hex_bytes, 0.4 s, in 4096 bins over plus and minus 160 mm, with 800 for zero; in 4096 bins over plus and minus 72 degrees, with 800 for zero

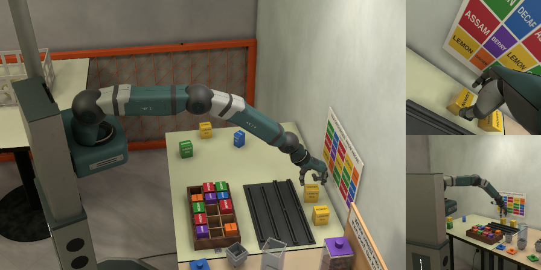R 386 1268 1378, 0 100 3, 100 0 1, 39, tips 15 10 124, 15 83 125, 6 44 74. Base. Camera 1356, -1 60 80, 100 2 0

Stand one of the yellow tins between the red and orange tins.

7F87EB8DD7F881180D989800800800800800800800800800800800800
